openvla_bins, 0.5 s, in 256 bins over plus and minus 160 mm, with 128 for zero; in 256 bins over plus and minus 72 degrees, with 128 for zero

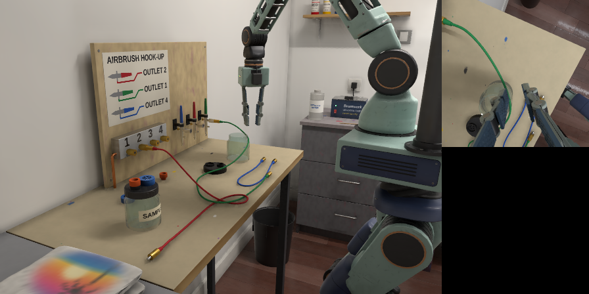R 111 -98 1275, 0 96 30, 98 -6 18, 28. Base. Camera 407, 0 -96 -29

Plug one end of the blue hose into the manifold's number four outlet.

177 175 81 128 177 143 53 128 128 128
